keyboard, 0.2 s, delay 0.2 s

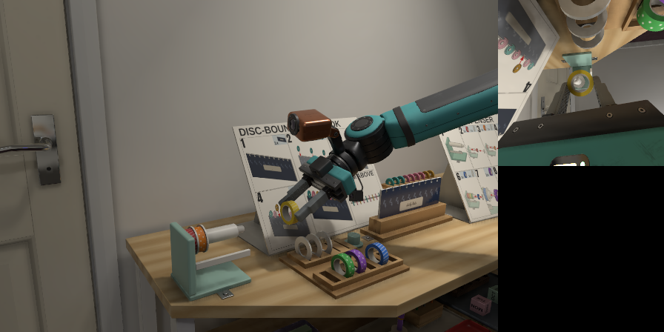R 89 251 712, -74 57 -35, 51 15 -85, 45. Base. Camera 371, 0 22 97, 100 0 0

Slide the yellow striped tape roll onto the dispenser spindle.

> a15 f5 s6 x3
